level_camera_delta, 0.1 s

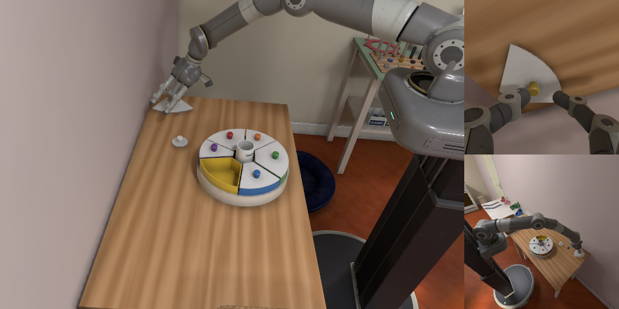R -153 745 1202, -35 93 10, -44 -7 -89, 30, tips 0 -28 176, 30 123 158, 0 26 178, -30 124 157. Camera 812, 6 65 76, 100 -9 0

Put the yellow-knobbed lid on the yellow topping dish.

R487506517508480500501t500500500i500502499m500500500r500500500
